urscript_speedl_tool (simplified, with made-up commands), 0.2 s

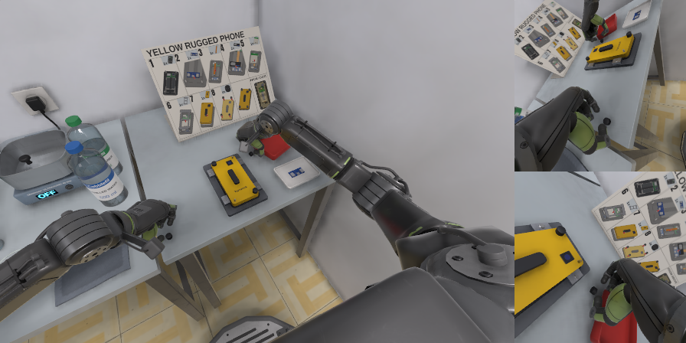R -17 519 542, 13 98 14, -74 0 68, 15, tips 17 26 106, 17 68 108, 6 44 74, -10 40 66, -21 39 60. L -223 515 248, 0 100 1, -26 1 -96, 14, tips 17 -27 107, 17 -68 108, 6 -43 74, -10 -40 66, -21 -39 59. Base. Head -23 49. Camera 537, 0 76 66, 100 0 0

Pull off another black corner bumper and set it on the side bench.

right: speedl(in_tool([0.006, 0.000, 0.035, -0.03, -0.07, -0.02]), a=5)
right: rq_move(214)
right: set_thumb([0.000, 0.000, 0.000])
right: set_index([0.000, 0.000, 0.000])
right: set_middle([0.000, 0.000, 0.000])
right: set_ring([0.000, 0.000, 0.000])
right: set_little([0.000, 0.000, 0.000])
left: speedl(in_tool([-0.001, 0.002, -0.001, 0.00, 0.00, 0.00]), a=5)
left: rq_move(219)
left: set_thumb([0.000, 0.000, 0.000])
left: set_index([0.000, 0.000, 0.000])
left: set_middle([0.000, 0.000, 0.000])
left: set_ring([0.000, 0.000, 0.000])
left: set_little([0.000, 0.000, 0.000])
set_base([0.000, 0.000, 0.00])
set_head([0.00, 0.00])
